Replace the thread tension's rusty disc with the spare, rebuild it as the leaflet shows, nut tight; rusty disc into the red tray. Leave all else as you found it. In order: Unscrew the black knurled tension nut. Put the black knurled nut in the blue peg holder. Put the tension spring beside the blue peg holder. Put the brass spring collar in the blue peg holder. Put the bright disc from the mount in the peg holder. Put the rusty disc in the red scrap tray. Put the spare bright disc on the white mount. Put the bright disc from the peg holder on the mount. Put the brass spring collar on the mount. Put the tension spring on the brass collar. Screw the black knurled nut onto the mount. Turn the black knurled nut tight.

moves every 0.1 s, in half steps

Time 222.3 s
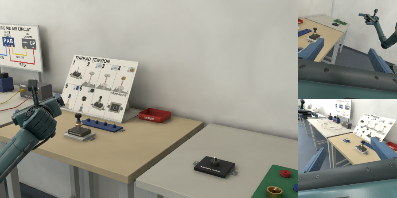C518 R416584497469507595589468532110e381626416 L314591573592508462463494407110e221620541

hold
B503498500
B510494500
B521488500
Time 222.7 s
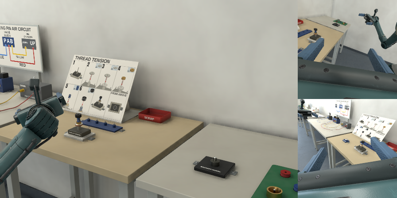C518 R417584498469507595589468532110e382626417 L315590574592507462463494407110e223620542

B532481500
B541475500
B548471500
B552469500
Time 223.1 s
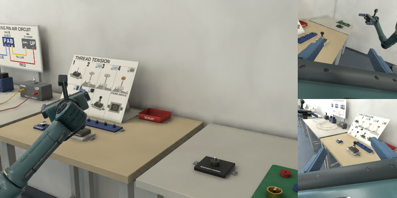C518 R434584512469507595589468532110e397626428 L333591588592508462463494407110e238620554

B556466500
B557466500
B556466500
B553468500
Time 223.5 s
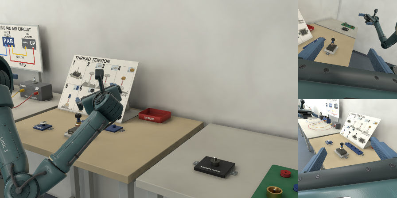C518 R456584530469507595589468532110e419626446 L355591606592508462463493407110e259620572

B548471500
B541475500
B532481500
B522487500
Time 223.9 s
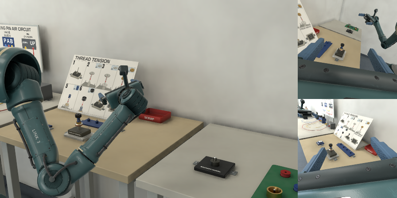C518 R470584541469507595589468532110e435626459 L369591617592508462463493407110e276620585

B512493500
hold
hold
hold
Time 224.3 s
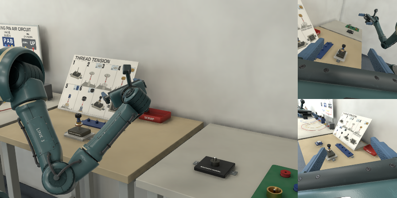C518 R472584543469507595589468532110e438626461 L371591618592507462463494407110e279620587

hold
hold
hold
hold
L484500505
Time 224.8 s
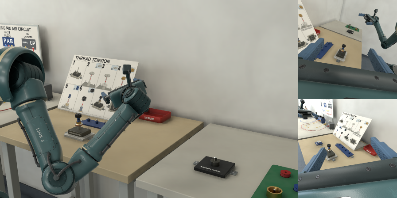C518 R472584543469507595589468532110e438626461 L371591619592507462463494407110e278620587

L463500513
L436500525
L418500531
L428500528
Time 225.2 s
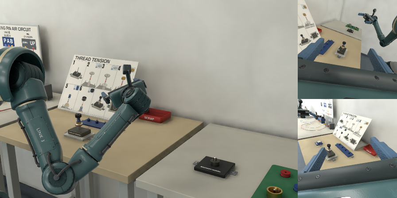C518 R473584543469507595589468532110e438626461 L359591623592507463463493407110e272618586

L451500518
L477500508
hold
hold
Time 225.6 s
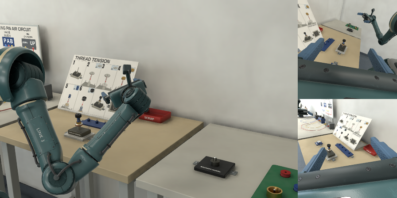C518 R473584543469507595589468532110e438626461 L352591626592507462463493407110e269617586

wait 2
R500500504
R503502510
R503504518500502502500
R504506524
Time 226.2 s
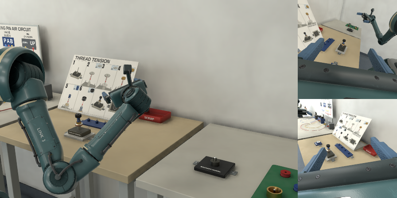C518 R473584545469507595590468531110e438626462 L352591625592507462463493407110e269617586

R505506532498502502500
R507508540498504504500e512504519
R506508546498504504500e510508523
R504510554500506502500
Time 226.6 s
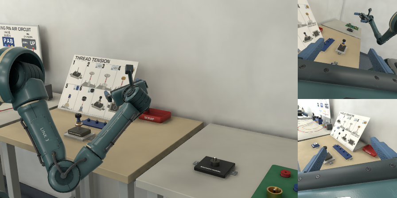C518 R474586553471507595591471530110e440627466 L352591625592507462463493407110e269617586

R503510560500506502500
R501510564498506502500
R500510568498506500500e519504531
R496508577500506500500e517504537
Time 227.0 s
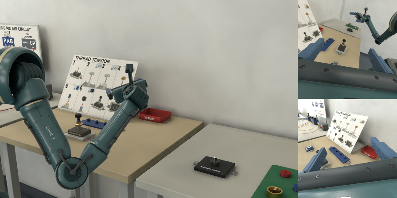C518 R474588565474507596592472526110e444627471 L352591625592507462463493407110e269617586

R493506581500506498500e519502539
R487506583500506496500e521500538
R483504584502506494500e521500538
R477500586503506492500e521498538
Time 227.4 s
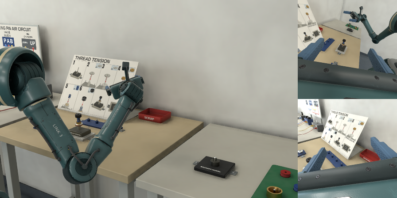C518 R472589584479507597593470522110e448627479 L352591625592507462463493407110e269617586

R469496587505506490500e521496540
R461494585507506487500e521494540
R455490584509504485500e524492542
R452486580513504483500e524488542
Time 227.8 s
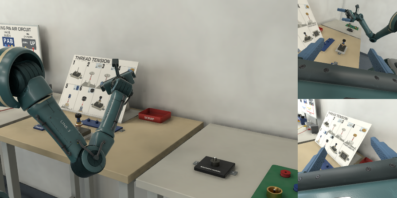C518 R464587603483504598590461517110e453626488 L352591625592507462463493407110e269617586

R464484579516510477500e520488543
R484482570522518470500e513492539
R495476559527522466500e509494533
R492468547533520463500e507496532
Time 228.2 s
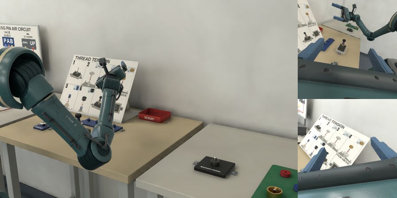C518 R459584616492494599583445503110e456624497 L352591626592507462463493407110e269617586

R483456540541518457500e503498532
R471448533546514452500e497500536
R452442522550508448500e495500539
R429446512554502443500e495500539
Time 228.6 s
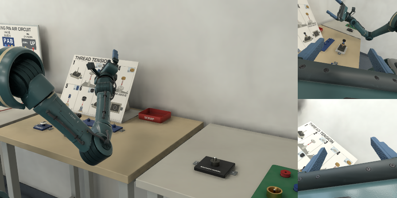C518 R453573625496461592557423470110e456624505 L352591625592507462463493407110e269617586

R404456502553494441500e493500541
R383470494553488439500e491498541
R370482483553482437500e491496543
R353490468553474433500e496490546
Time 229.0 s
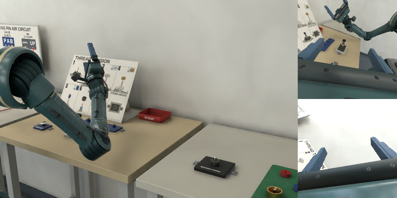C518 R430566623467436569525423441110e454624513 L352590625592507462463493407110e269617586

R337492449548464428500e508478548
R332498432544454422500e522464548
R343518421537450419500e530452548 L500500500
R367546419531452417500e532448544
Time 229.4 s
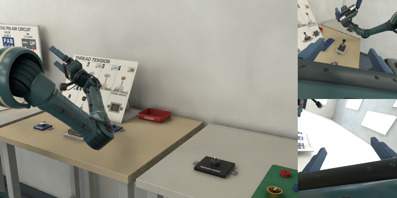C518 R400565613424446537509436424110e457618523 L352591625592507462463493407110e269617586

R397572424525456416500e531448538
R428592434519462416500e529448534
R459604443515466414500e527446530
R490608453511472415500e524446526
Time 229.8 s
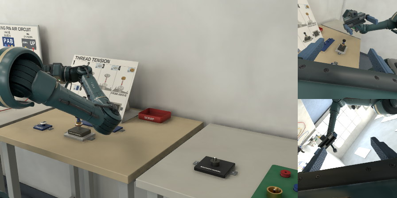C518 R379582597400498504498448414110e462607530 L352591626592507462463493407110e269617586

R517606466507478417500e522448524
R538600477505484419500e520450520
R557588487504488423500e516454519
R572574494504494425500e513458515
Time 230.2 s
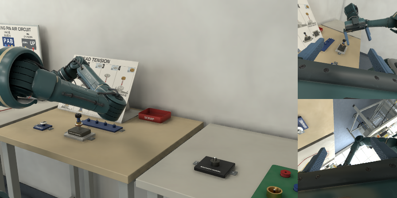C518 R385606591420560491481461410110e466597534 L352591626592507462463493407110e269617586

R580560499502498430500
R582546501503502436500
R583534505503504442500
R581522507504506448500
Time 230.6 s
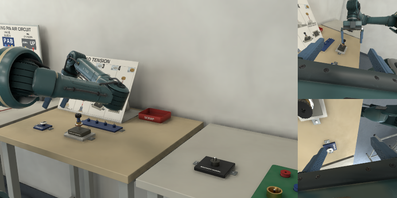C518 R403617592456590494464477410110e469589536 L352591626592507462463493407110e269617586

R577512508502506452500e506474505
R569506506503506458500e504482504
R557500505503506466500
R550496504504506470500
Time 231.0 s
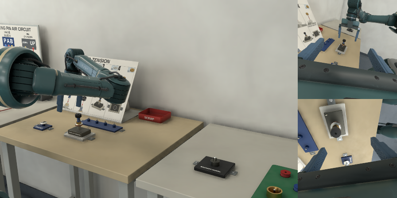C518 R417618593486599498454491411110e470584537 L352591626592507462463493407110e269617586

R540496503502506476500
R530496504503506482500
R518498503501504490500
R510498501
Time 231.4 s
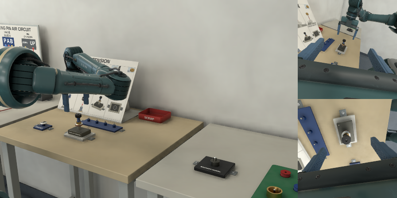C518 R424617594499600500450500413110e471581537 L352591626592507462463493407110e269617586

R504500500500500498500
hold
hold
hold
hold
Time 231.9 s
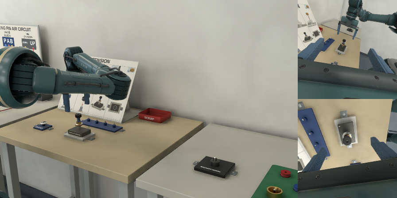C518 R425617594500600500450500413110e471581537 L352591626592507462463493407110e269617586

R498502500500500500495
R498504500500500500482e502492500
R500506500e504492498
R502508500500500500481
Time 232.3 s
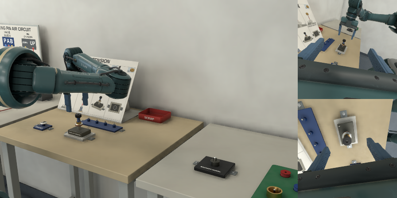C518 R424618594500600500450500413088e471580537 L352591626592507462463493407110e269617586

R500510500
R500512502500500500480
R500512502
R500512500500500500480
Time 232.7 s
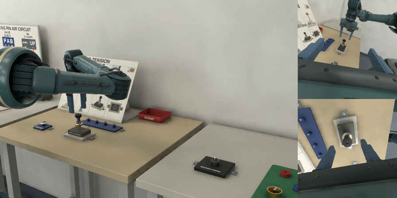C518 R424620594500600500450500413063e471581537 L352591626592507462463493407110e269617586

R500512500
R500512500500500500484
R500516500
R500522500500500500494
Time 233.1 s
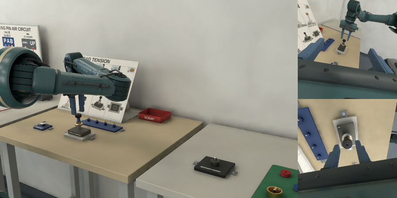C518 R424624594500600500450500413035e471582537 L352591626592507462463493407110e269617586

R500524500
R500522500
R500514500
hold
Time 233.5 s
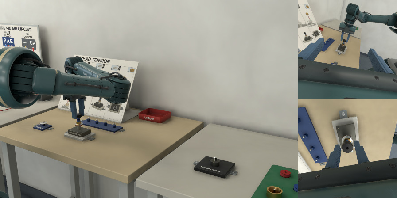C518 R424628594500600500450500413034e471584536 L352591626592507462463493407110e269617586

hold
hold
R500500500500500500466
hold
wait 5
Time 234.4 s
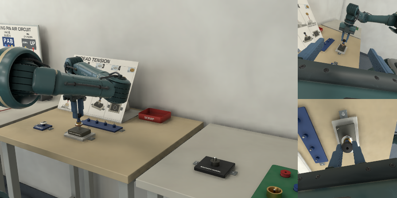C518 R424628594500600500450500413025e471584536 L352591626592507462463493407110e269617586

hold
hold
hold
R500500500500476500500
R500500500500432502500
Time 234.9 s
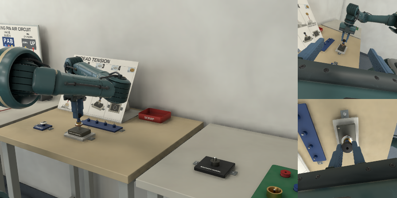C518 R424628594500600500462500408024e471584536 L352591626592507462463493407110e269617586

R500500500500400502500
R500500500500390502500
R500500500498390502500
R500500500498388502500
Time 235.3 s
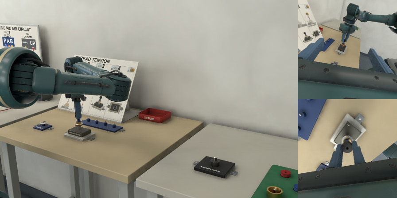C518 R424628594500600501540500408024e472582536 L352591625592507462463493407110e269617586

R500500500498388502500
R500500500498390502500
R500500502498388502500
R500500502498390502500
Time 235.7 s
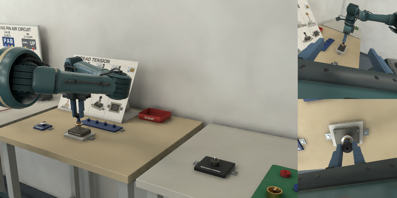C518 R424628594500600500594500465024e472581536 L352591625592507462463493407110e269617586

R500500502498388502500
R500500502498388502500e502486502
R500500502500390502500
R500500502500388504500
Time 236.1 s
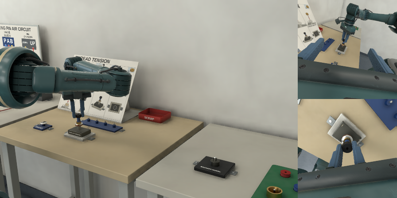C518 R425628594501600500589499545024e472578536 L352591625592507462463493407110e269617586

R498500502498386504500
R498500502498390504500
R498500502500388504500
R498500500500390504500
